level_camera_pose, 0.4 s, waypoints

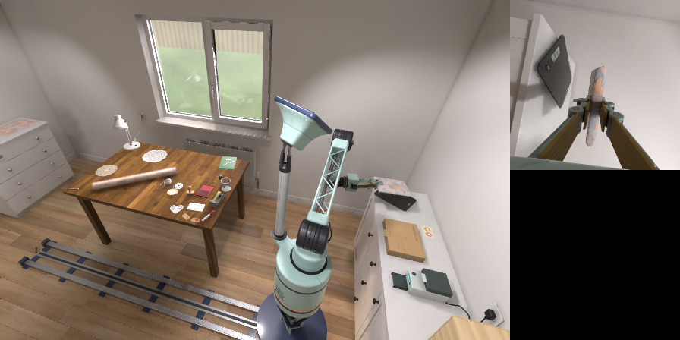R 937 1224 1461, 99 0 -12, 0 -100 0, 19. Base. Camera 1438, 0 60 80, 100 0 0
R734806615599500488500400500019 B500500500

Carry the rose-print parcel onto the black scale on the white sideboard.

R751807620599500490500400500015
